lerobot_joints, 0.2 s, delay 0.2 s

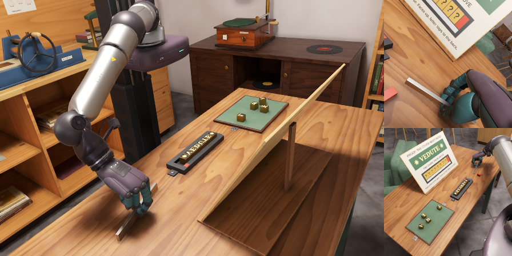R joints 52 87 -31 32 -106 -68 79, 500 -529 23, 0 0 -100, 96 27 0, 5, tips 15 35 124, 23 55 126, 6 55 125, -10 41 58, -21 40 53. Torso joints 775. Base. Camera 973 -860 528, -57 67 -48, 79 61 -9
{"j1.pos": 51.6, "j2.pos": 86.6, "j3.pos": -31.1, "j4.pos": 31.7, "j5.pos": -105.6, "j6.pos": -68.3, "j7.pos": 79.4, "grip.pos": 5, "thumb_x.pos": 15.1, "thumb_y.pos": 35.5, "thumb_z.pos": 124.1, "index_x.pos": 23.1, "index_y.pos": 55.1, "index_z.pos": 125.5, "middle_x.pos": 6.3, "middle_y.pos": 55.4, "middle_z.pos": 124.8, "ring_x.pos": -9.6, "ring_y.pos": 40.8, "ring_z.pos": 58.4, "little_x.pos": -21.1, "little_y.pos": 40.0, "little_z.pos": 53.3, "t1.pos": 774.9, "forward.pos": 0.0, "left.pos": 0.0, "turn_left.pos": 0.0}

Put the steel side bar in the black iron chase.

{"j1.pos": 48.9, "j2.pos": 80.0, "j3.pos": -31.6, "j4.pos": 40.3, "j5.pos": -105.4, "j6.pos": -68.6, "j7.pos": 77.9, "grip.pos": 0, "thumb_x.pos": 15.1, "thumb_y.pos": 42.2, "thumb_z.pos": 122.1, "index_x.pos": 22.4, "index_y.pos": 51.6, "index_z.pos": 124.4, "middle_x.pos": 6.3, "middle_y.pos": 51.4, "middle_z.pos": 122.8, "ring_x.pos": -10.4, "ring_y.pos": 41.5, "ring_z.pos": 57.3, "little_x.pos": -21.1, "little_y.pos": 40.9, "little_z.pos": 52.5, "t1.pos": 775.0, "forward.pos": 0.0, "left.pos": -0.1, "turn_left.pos": 0.0}
